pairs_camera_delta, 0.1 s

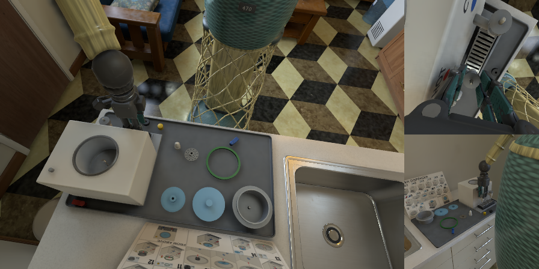R -221 -34 644, -7 51 86, 0 -86 51, 32. Base. Camera 708, 6 -46 -88

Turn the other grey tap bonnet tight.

position x=+1 y=-1 z=+0 rotation rx=-0.5 ry=+0.3 rz=+0.3 grip=-3 | base forward=+0 left=+0 turn_left=+0.0
